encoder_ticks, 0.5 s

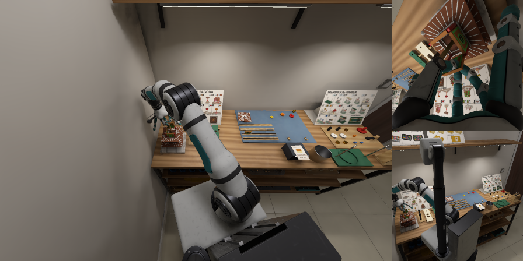R joints -17 50 72 -12 71 41, 655 133 1067, -15 -24 -96, 94 -34 -6, 4, tips 0 -9 146, 100 -32 140, 6 9 146, -5 8 146, -89 -29 145. Torso joints 821. Base. Camera 14 162 1761, 58 -22 -78, -35 -94 0
1855,2612,2867,1916,2858,2520,4,0,-9,146,100,-32,140,6,9,146,-5,8,146,-89,-29,145,821,0,0,2048

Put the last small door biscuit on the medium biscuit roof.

1866,2608,2892,1936,2816,2504,0,2,6,136,100,-32,140,-5,-4,135,8,-7,133,-89,-29,145,821,0,0,2048
